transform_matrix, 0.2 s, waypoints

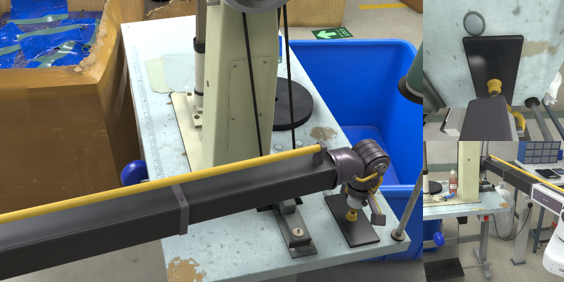R 901 -642 758, 0 0 -100, 84 -54 0, 40. Camera 110 -756 1690, 62 39 -69, 53 -85 0
matrix: 0.541 0.841 0.000 0.901 0.841 -0.541 -0.001 -0.642 -0.001 0.001 -1.000 0.758; gripper: 0.040

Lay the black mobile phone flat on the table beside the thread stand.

matrix: 0.541 0.841 -0.001 0.901 0.841 -0.541 0.000 -0.642 -0.001 -0.001 -1.000 0.773
